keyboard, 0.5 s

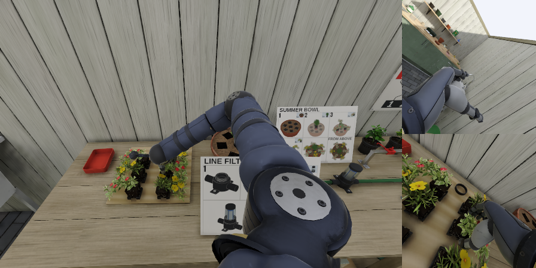R -165 613 527, -3 100 0, -1 0 100, 66, tips 15 8 124, 21 89 126, 4 88 125, -12 89 122, -28 91 109. L -524 143 -14, -29 -6 95, 95 10 30, 96, tips 15 12 123, 21 -106 124, 4 -106 125, -13 -107 122, -28 -104 102. Base. Head -55 38. Camera 695, 0 62 79, 100 0 0

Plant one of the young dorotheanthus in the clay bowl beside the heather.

R> f6 s1 x6 thumb 0 4 0 index 0 -5 0 middle 0 -6 0 ring 0 -4 0 little 0 -4 0
